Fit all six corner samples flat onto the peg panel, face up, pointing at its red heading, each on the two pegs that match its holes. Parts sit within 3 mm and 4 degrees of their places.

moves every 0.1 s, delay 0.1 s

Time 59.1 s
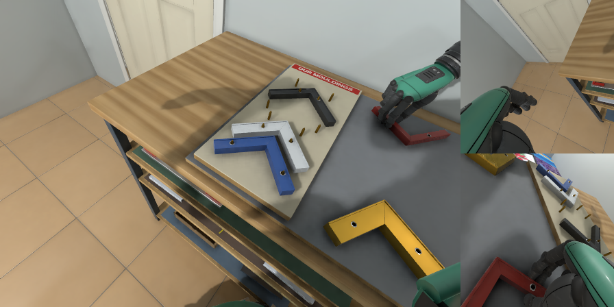C551 R610586354500600500403500475017t515530625i524562626m507563625r490540566l479539560e611528286 L421538291501600500528500404096t515512623i521394624m504394625r488393622l472396602e375541222 E483537

Rt500501500i500499500m500495500
Rt500503499i499497499m500499500
Rt501510497i499494498m499497498r500500499l500500499
Rt502518495i499491497m499494497r500500497l500500497
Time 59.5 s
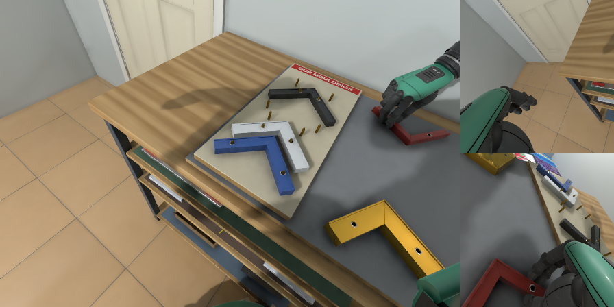C551 R610586354500600500403500475015t515530625i524560626m507561626r490540566l479539560e611528286 L421538291501600500528500404096t515512623i521394624m504394625r488393622l472396602e375541222 E483537

Rt502521493i498489496m499492496l501500497
Rt502520493r500500497
Ri498488496m500491496r500500497l501501498
Rl500500498
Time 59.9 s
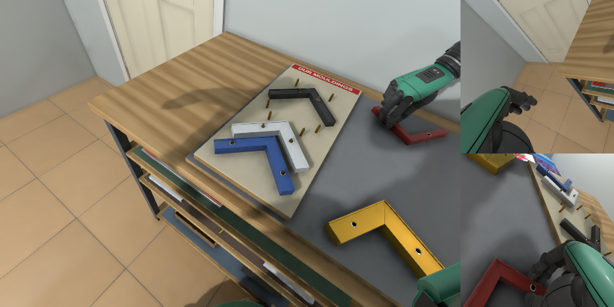C551 R610586354500600500403500475013t514532624i524560626m506560625r490540563l479540557e611528286 L421538291501600500528500404096t515512623i521394624m504394625r488393622l472396602e375541222 E483537

Rr500500497l500500498
Rl500500498
R500499500r500501497l500501498
R500494500
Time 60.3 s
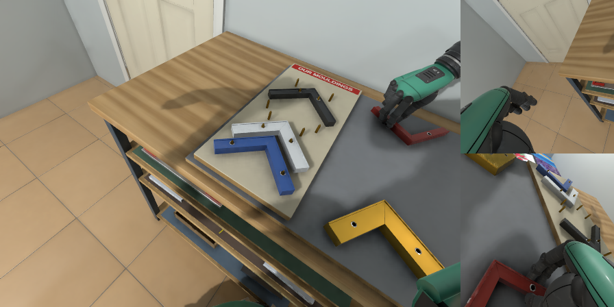C551 R610586354500600500403500475013t514532624i525559626m507560625r490540560l479540554e611528286 L421538291501600500528500404096t515512623i521394624m504394625r488393622l472396602e375541222 E483537

R500487500t503520493r500501498l500501498
R499480499500501500500
R498476499500503500500r500501498l500501498
R494475498500509500500
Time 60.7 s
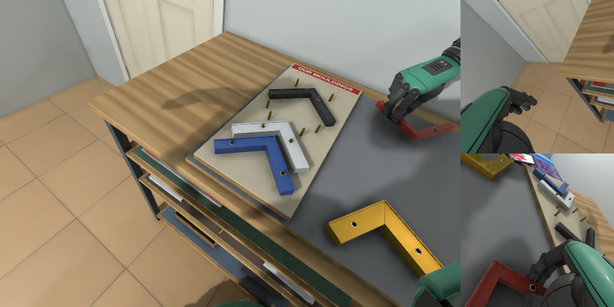C551 R609580354500600500403500476013t514532624i525559626m507560625r490541557l478541552e611527285 L421538291501600500528500404096t515512623i521394624m504394625r488393622l472396602e375541222 E483537

R490476497500515500500
R485479495499524499500
R480483494499531500500
R477490493500535500500
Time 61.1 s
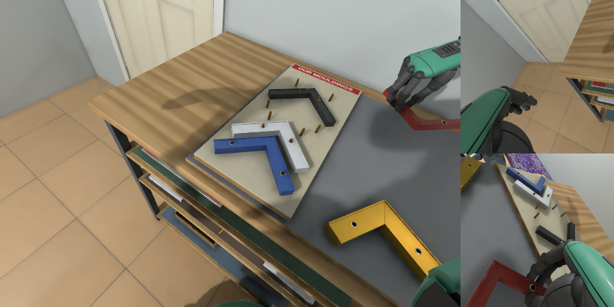C551 R605571353501600499400501502013t514532624i525559626m507560625r490542556l478542551e617527277 L421539291501600500528500404096t515512623i521394624m504394625r488393622l472396602e375541222 E483537

R476495492500535500500
R476498492500535500500e511522464
R476499493500536501500e508522467
R476500493500536501500e505520472
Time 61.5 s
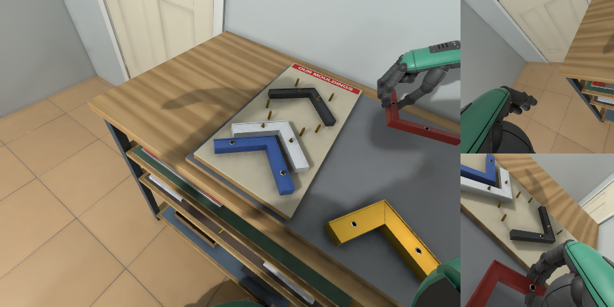C551 R595569350501600499414501550013t514532624i525559626m507560625r490542556l478542551e623534261 L421538290501600500528500404096t515512623i521394624m504394625r488393622l472396602e375541222 E483537

R476499493500535501500e503515477
R477500492500535500500
R477500492500535500500
R476500493500536501500t504520493r499501500
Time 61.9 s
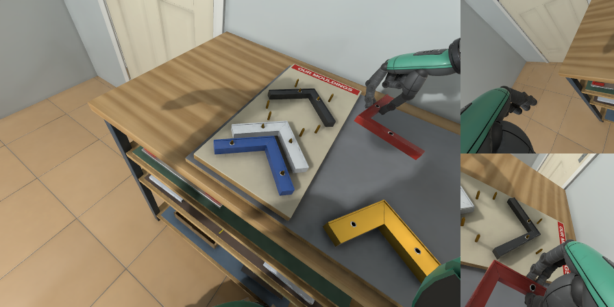C551 R585569347500600499449500586013t514532624i525559626m507560625r490542556l478542551e625541252 L421539291501600500528500404096t515512623i521394624m504394625r488393622l472396602e375541222 E483537

R476500493500536501500
R477500493499535501500
R477500493499535501500
R477500493500536500500
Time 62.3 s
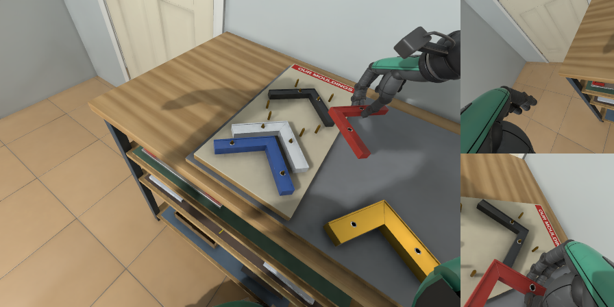C551 R575569344498600499497501600013t515532624i525559626m507560625r489543556l478542551e625540251 L421539291501600500528500404096t515512623i521394624m504394625r488393622l472396602e375541222 E483537

R477499493500536500500
R477499493500536500500
R477500493500536501500
R477500493500536500500
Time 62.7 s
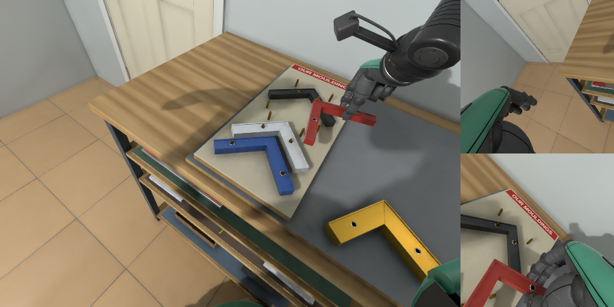C551 R566569341498600501547500588013t515532624i525559626m507560625r489543556l478542551e623533264 L421539291500600500528500404096t515512623i521394624m504394625r488393622l472396602e375541222 E483537

R477500493500535500500e474475548
R476500493499535500500e470474545 Le500500500
R477500493500536501500e467477542
R478503493500535500500e466484537
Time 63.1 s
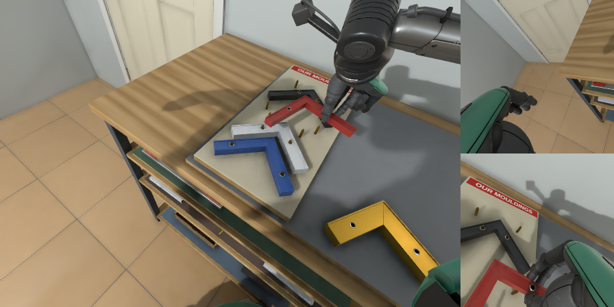C551 R556570339498600502584500554013t515532624i525559626m507560625r489543556l478542551e613523283 L421539291500600500528500404096t515512623i521394624m504394625r488393622l472396602e375541222 E483537

R479504494500531500500e468480529 Le500498500
R484507495499524500500e475484520
R490506497500517500500e484491512
R495504498500509501500e493496505
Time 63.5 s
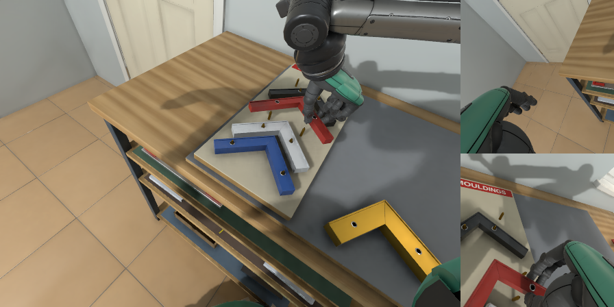C551 R548571336499600503599500517013t515532624i525559626m507560625r489543556l478542551e600515295 L421538291501600500528500404096t515512623i521394624m504394625r488393622l472396602e375540222 E483537

hold
hold
hold
R499502500
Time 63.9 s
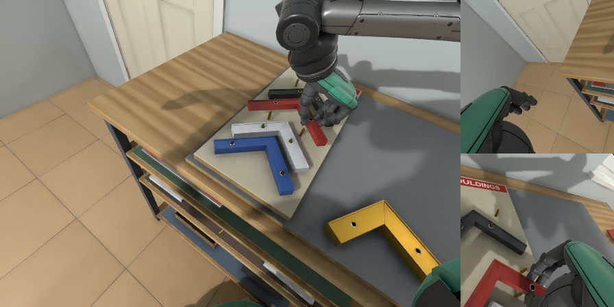C551 R547572336499600503599501512013t515532624i525559626m507560625r489543556l478542551e598515296 L421539291501600500528500404096t515512623i521394624m504394625r488393622l472396602e375540222 E483537

R498503500e496495501
R497504500500501499500e494495503
R497504501e494495503
R499506500e496498502
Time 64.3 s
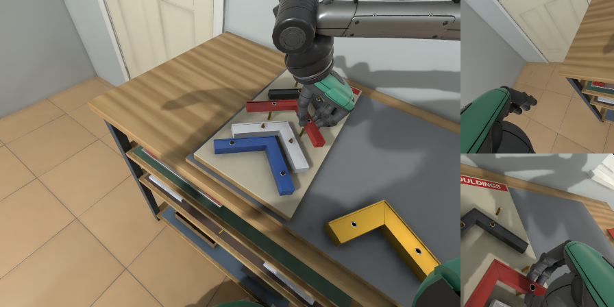C551 R546574336499600503599500511013t515532624i525559626m507560625r489543556l478542551e597513297 L421538291501600500528500404096t515512623i521394624m504394625r488393622l472396602e375540222 E483537

R500506500
R500508499
R500508500
hold
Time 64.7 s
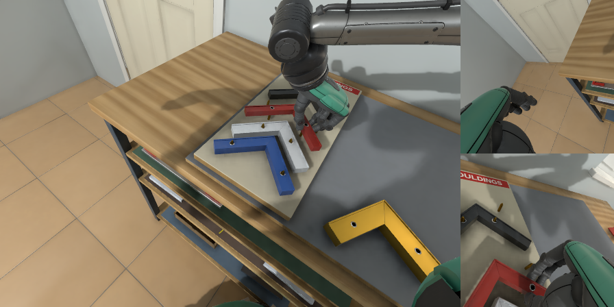C551 R546577336500600503599500511013t515532624i525559626m507560625r489543556l478542551e596513298 L421539291501600500528500404096t515512623i521394624m504394625r488393622l472396602e375540222 E483537

hold
hold
hold
R500505500
R500509500
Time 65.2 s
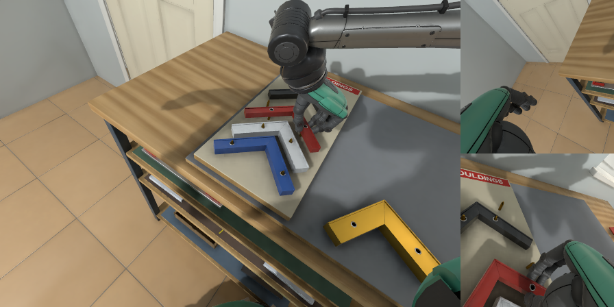C551 R546578336499600503599500511013t515532624i525559626m507560625r489543556l478542551e596514298 L421539291501600500528500404096t515512623i521394624m504394625r488393622l472396602e375541222 E483537

R500510500
R500507500t503515495i498491497m499493497
R501504500t501505499i499497499m500498499
Rt500499500i500501500m500501500
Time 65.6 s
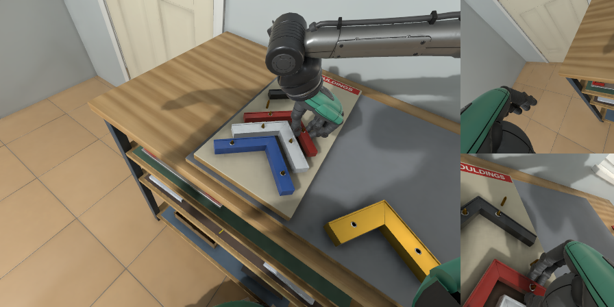C551 R546582336500600503599500511013t515532624i525559626m507560625r489543556l478542551e595515298 L421539291501600500528500404096t515512623i521394624m504394625r488393622l472396602e375540222 E483537

Rt500499500m500502500
Rt500499500i500502500m500502500
Rt500498500i500503500m500502500
Rm500502500
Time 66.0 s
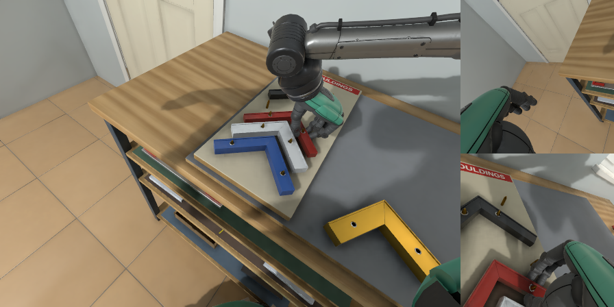C551 R547582336499600503599500511017t515530625i525561626m507562625r489543556l478542551e596515298 L421539291501600500528500404096t515512623i521394624m504394625r488393622l472396602e375541222 E483537

R500498500t500497500
R500492500
R500484500t500496500i500501500m500502500
R502478500t500492499i500509499m500507500r500499502l500498504
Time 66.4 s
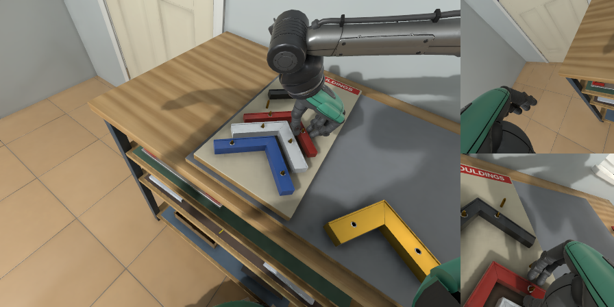C551 R547580336499600503599500511021t515527625i525563626m507564625r489543556l478542551e596515298 L421539291501600500528500404096t515512623i521394624m504394625r488393622l472396602e375540222 E483537

R505476500500499500500t500488499i499514499m500512500r500498506l500499503
R513477502500495500500t500490500i499513500m500512500r500499504l501498506
R523482504500492500500l501500503e520499482
R537490507500487500500i500503500r500500502l500500503
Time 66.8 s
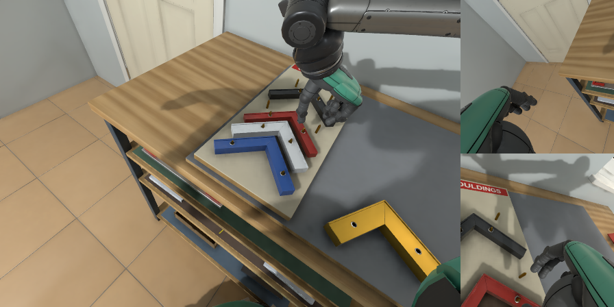C551 R550570337499600503599500516046t515516624i524577626m507577625r490541561l478540556e599513295 L421539291501600500528500404096t515512623i521394624m504394625r488393622l472396602e375540222 E483537

R548496509499483500500l500500502
R554499509499481499500r500500502
R554499509500480499500r500500502
R553500510500480499500r500500502l501500501
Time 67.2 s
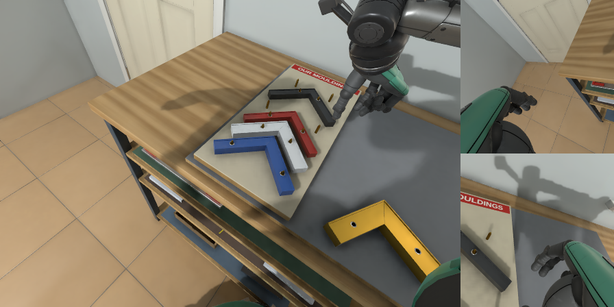C551 R570569340498600502592501539049t515515624i524579625m507578625r490541563l478540558e613521281 L421539291501600500528500404096t515512623i521394624m504394625r488393622l472396602e375541222 E483537

R554500510500480499500r500500502
R555500510500481499500
R555500510500481499500r500499501l500499501
R552499510500481499500
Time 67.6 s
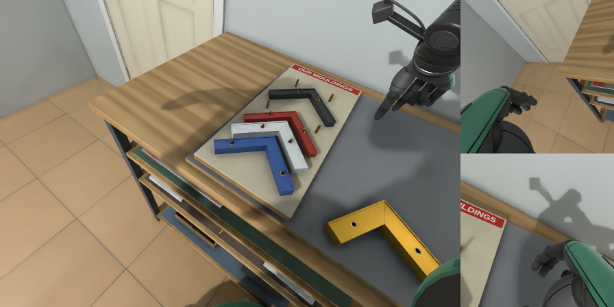C551 R592569344499600500578501563049t515515624i524579625m507579625r490541565l479540559e623535262 L421539291501600500528500404096t515512623i521394624m504394625r488393622l472396602e375541222 E483537

R548499509500483499500e503520474
R538499507501487499500e501515482
R526500505501491499500e500510489
R513499502
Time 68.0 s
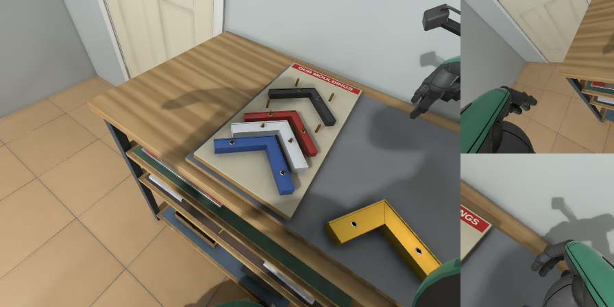C551 R611568347499600500562500579049t515515624i524579625m507579625r490540566l478539560e625543251 L421538291501600500528500404096t515512623i521394624m504394625r488393622l472396602e375540222 E483537

R504499500500498500500
R500500500
hold
hold
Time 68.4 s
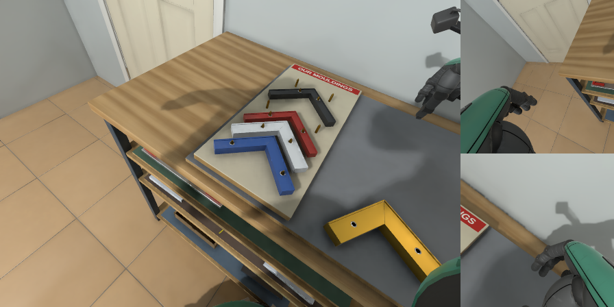C551 R613569348500600500559500581049t515515624i524579625m507579625r490540566l478539560e625544250 L421539291501600500528500404096t515512623i521394624m504394625r488393622l472396602e375541222 E483537

hold
B501501498
B502505491
B504511480
B507517469
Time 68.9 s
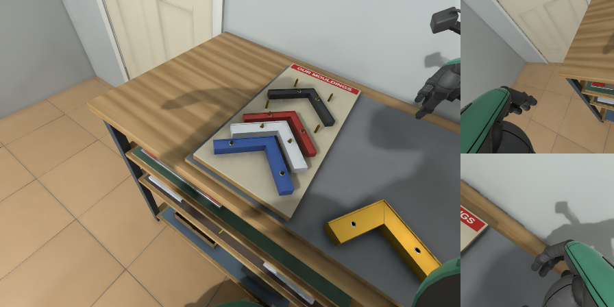C551 R612569348500600500559500580049t515515624i524579625m507579625r490540566l478539560e624544250 L421538291500600500528500404096t515512623i521394624m504394625r488393622l472396602e375540222 E483537

B510523459
B512528450
B514532442
B517536434
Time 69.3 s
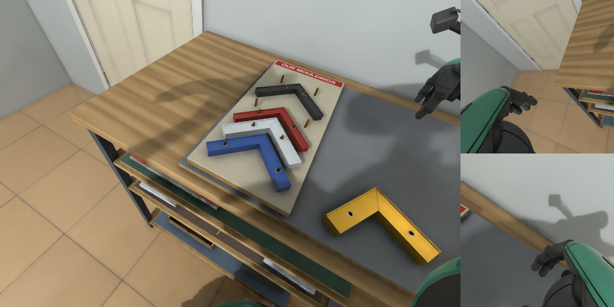C551 R612569348500600500559500580049t515515624i524579625m507579625r490540566l478539560e624544250 L421539291500600500528500404096t515512623i521394624m504394625r488393622l472396602e375541222 E483537

B519539428
B520542423
B520543420
B521544417
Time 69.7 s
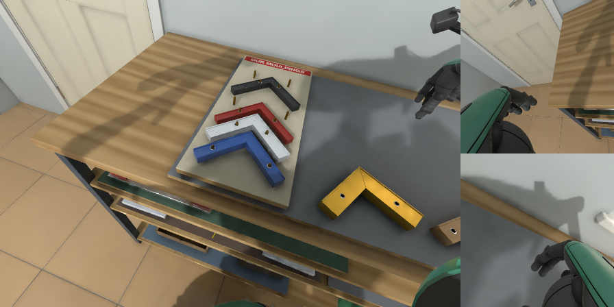C551 R613569348500600500559500580049t515515624i524579625m507579625r490540566l478539560e625544250 L421539291501600500528500404096t515512623i521394624m504394625r488393622l472396602e375541222 E483537

B522545416
B522545417
B521544419
B519541423
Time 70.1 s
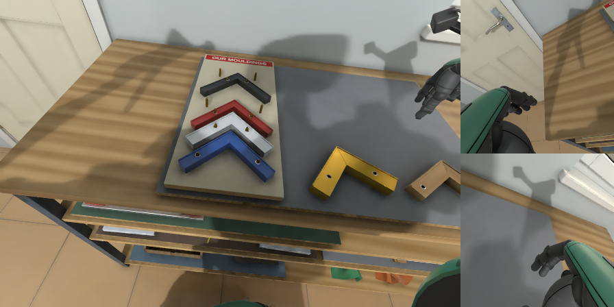C551 R613569348500600500559500580049t515515624i524579625m507579625r490540566l478539560e625544250 L421539291501600500528500404096t515512623i521394624m504394625r488393622l472396602e375541222 E483537

B518539428
B516535434
B515532441
B512527450
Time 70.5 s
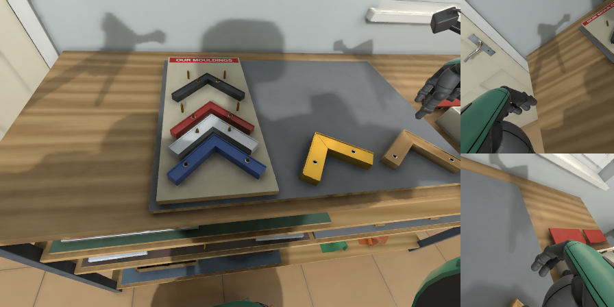C551 R613569348500600500559500580049t515515624i524579625m507579625r490540566l478539560e625544250 L421539291501600500528500404096t515512623i521394624m504394625r488393622l472396602e375541222 E483537

B510523459
B507517469
B505511480
B502505491
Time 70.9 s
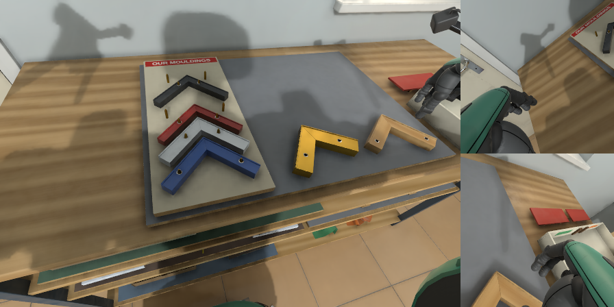C551 R613569348500600500559500580049t515515624i524579625m507579625r490540566l478539560e625544250 L421539291501600500528500404096t515512623i521394624m504394625r488393622l472396602e375540222 E483537

hold
hold
hold
hold
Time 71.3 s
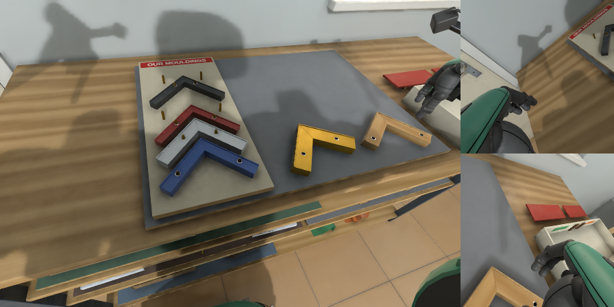C551 R612569348500600500559500580049t515515624i524579625m507579625r490540566l478539560e625544250 L421539291501600500528500404096t515512623i521394624m504394625r488393622l472396602e375540222 E483537

hold
R501507500
R503515499
R503519499500501500500
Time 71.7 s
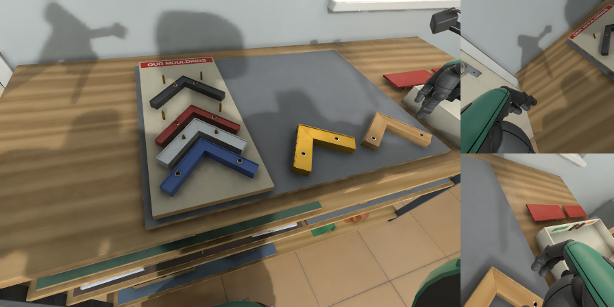C551 R613570348500600500559500580049t515515624i524579625m507579625r490540566l478539560e625544250 L421539291501600500528500404096t515512623i521394624m504394625r488393622l472396602e375540222 E483537

R503518499
R502518500
R503517500t500501500
R502516499t500505500i500498500m499498500l501500499
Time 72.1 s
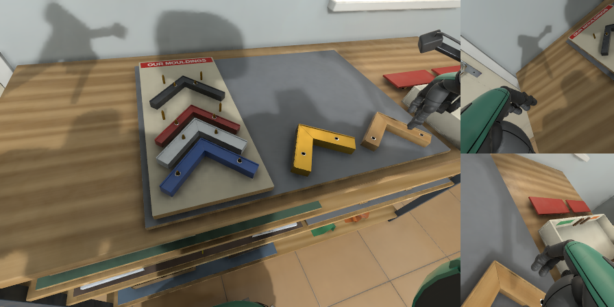C551 R614578348500600500560500580049t515515624i524579625m507579625r490540566l478539560e625545248 L421539291501600500528500404096t515512623i521394624m504394625r488393622l472396602e375540222 E483537

R501514499t500502500l501500500e499506497
R500511500t500503500m500498500e499505499
R500508500t501511498i499494499m500494499r500500498l500501499
Rt500501500i500499500m500499500r500500501l500501500
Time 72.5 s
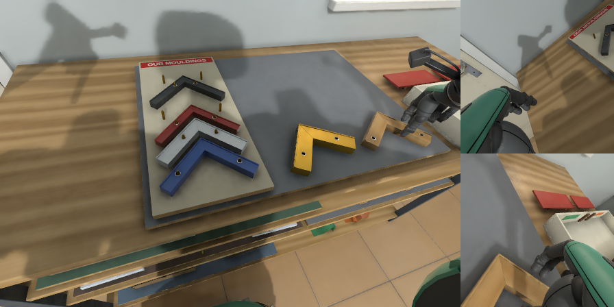C551 R614584347500600500560500580044t515518624i524577625m506577625r490540566l479539560e625547246 L421539291501600500528500404096t515512623i521394624m504394625r488393622l472396602e375540222 E483537

R500502500t500508499i500495500m500495499r500500499l500500499
R500500500t499496501i500500501m500501501r500500501l500500501
Rt500502500i500496500m500496500
Rt500502501i500495500m500496501
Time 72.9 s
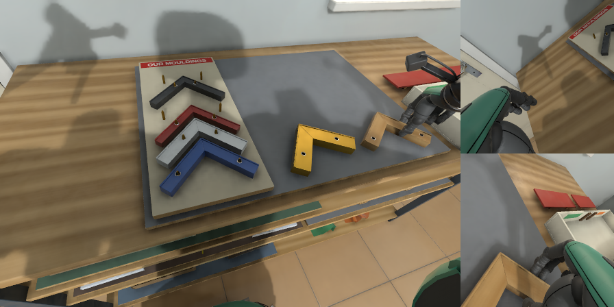C551 R614585348500600500560500580034t515524624i524573625m506572625r490540565l478539559e625547246 L421539291501600500528500404096t515512623i521394624m504394625r488393622l472396602e375540222 E483537

Rt500504500i500494500m500495500
Rt500504500i500495500m500495500
Rt500504499i500498499m500498499
Rt501513497i499495498m500495498r500501498l501500498
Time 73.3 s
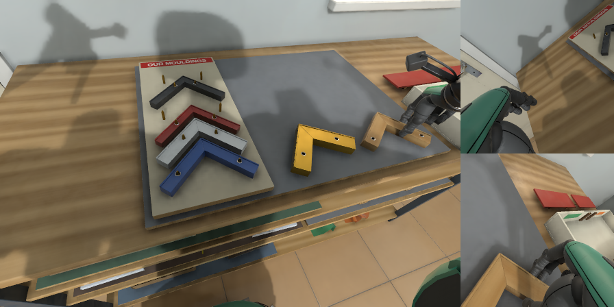C551 R614585348500600500560500580029t515524625i524568626m506568626r490540566l478539560e625547246 L421539291501600500528500404096t515512623i521394624m504394625r488393622l472396602e375540222 E483537

Rt502522493i499491497m500491496r500500497
Rt502523493i499490497m500490496l501500497
Ri499489497m499489496r500500497
Rr500500497l501500498
Rr500500497l500500498
Rr500500497l500500498
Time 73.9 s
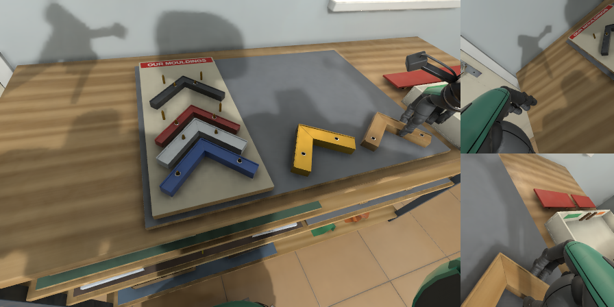C551 R614585347500600500560500580027t515526624i524568625m506568625r490540562l479539556e625547246 L421539291501600500528500404096t515512623i521394624m504394625r488393622l472396602e375540222 E483537

hold
R500496500t502522493r500501497l500501498
R500491500
R499484500
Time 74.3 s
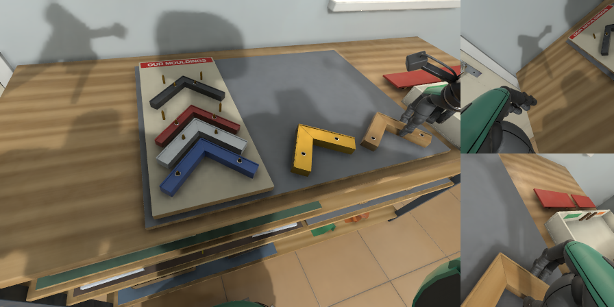C551 R614585347500600500560500580027t515526624i524568625m506568625r490540559l479540554e625547246 L421539291501600500528500404096t515512623i521394624m504394625r488393622l472396602e375540222 E483537

R497478500r500501499l500501498
R491474501
R482475502
R470478503500499500500r500501499
